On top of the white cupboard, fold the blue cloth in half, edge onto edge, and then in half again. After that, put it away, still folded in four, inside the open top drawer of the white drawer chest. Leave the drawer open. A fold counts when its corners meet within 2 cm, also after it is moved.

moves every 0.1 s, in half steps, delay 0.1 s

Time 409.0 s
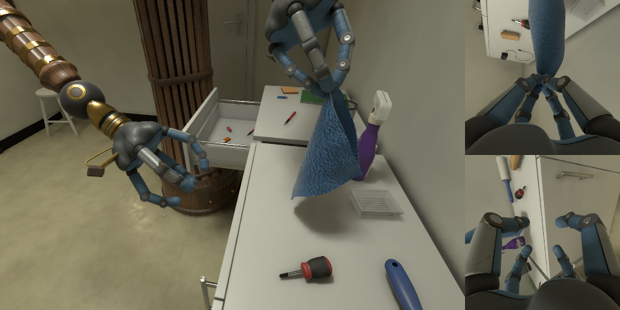C536 R475586342577556469489559580078t500451679i549500679m500549679r452500679e355483415 L541532342527564428549555568000t500508680i509499682m499488680r488495678e564478490

L536502477500506500500e483512489
L526500483499504502500e483510489
L518498486499504502500e483508489
L511498496e488506493
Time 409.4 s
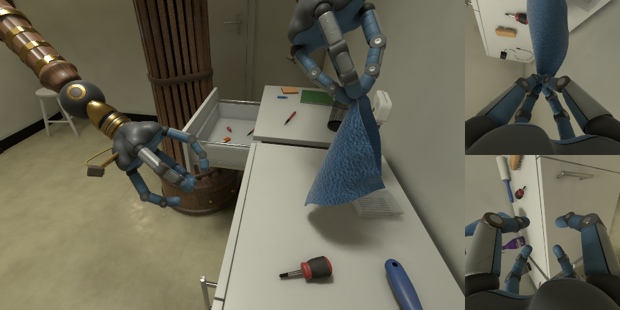C536 R475586342577556469489559580078t500451679i549500679m500549679r452500679e355483415 L548532337524564427552555566000t500508680i509498682m499488680r488495678e562478489

Le491506495
hold
hold
hold
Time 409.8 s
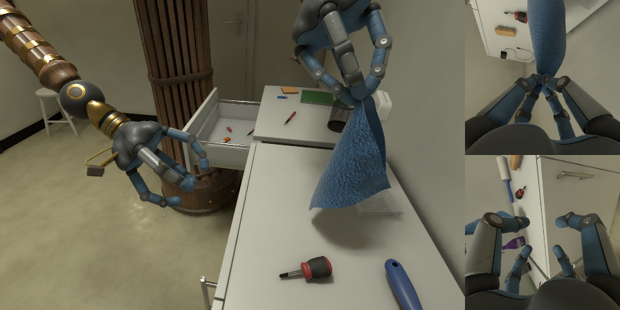C536 R475586342577556469489559580078t500451679i549500679m500549679r452500679e355483415 L549532336524564427552555565000t500508680i509498682m499488680r488495678e562478488

hold
hold
hold
hold
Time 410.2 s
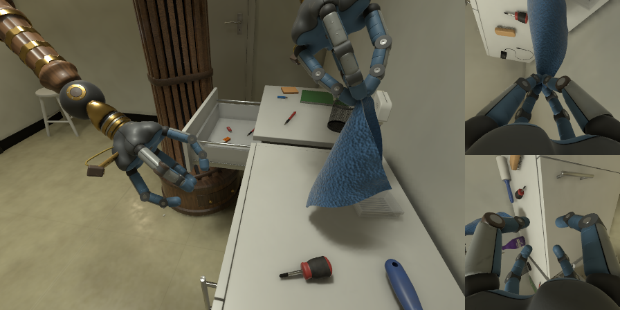C536 R475586342577556469489559580078t500451679i549500679m500549679r452500679e355483415 L549532336524564427552555565000t500508680i509498682m499488680r488495678e562478488

hold
hold
hold
hold
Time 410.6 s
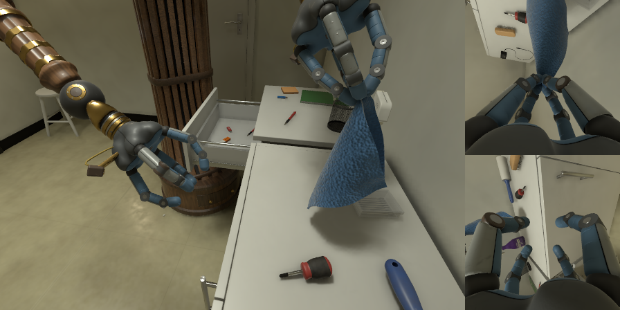C536 R475586342577556469489559580078t500451679i549500679m500549679r452500679e355483415 L549532336524564427552555565000t500508680i509498682m499488680r488495678e562478488

hold
hold
hold
hold
